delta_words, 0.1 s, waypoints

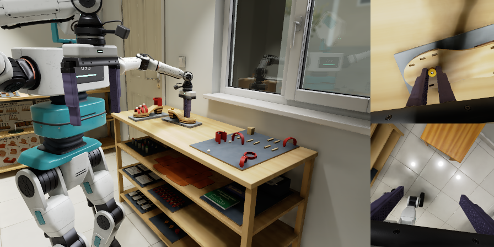R -219 153 609, 0 100 0, -42 0 -91, 128. L 17 410 1611, 0 100 0, -62 0 79, 18. Base. Camera 472, 0 28 96, 100 -1 0

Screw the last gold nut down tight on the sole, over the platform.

R right 0 L right 0 cw 9 close 18 B499500500
